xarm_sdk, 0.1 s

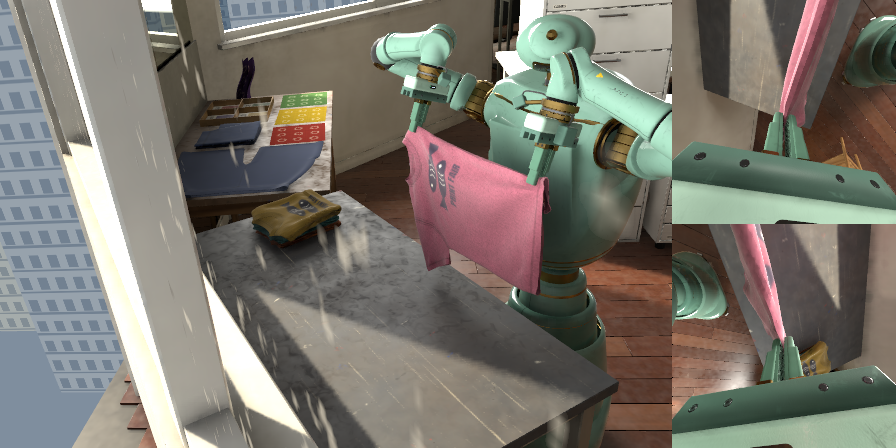R 357 -177 1187, 34 0 -94, 94 0 34, 4. L 362 234 1189, 34 1 -94, -94 1 -33, 6. Base. Camera 1172 991 1676, -39 -80 -47, -88 47 -8
right.set_servo_cartesian([356.9, -177.2, 1187.2, 160.1, -0.1, 90.2])
right.set_gripper_position(29)
left.set_servo_cartesian([361.6, 234.0, 1188.8, -160.4, 0.5, -90.2])
left.set_gripper_position(44)
base.move(0.0, 0.0, 0.0)

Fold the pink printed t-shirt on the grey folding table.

right.set_servo_cartesian([357.0, -176.6, 1187.4, 160.0, 0.0, 90.2])
right.set_gripper_position(5)
left.set_servo_cartesian([361.6, 234.6, 1188.7, -160.4, 0.5, -90.2])
left.set_gripper_position(56)
base.move(-20.3, -27.3, 0.0)
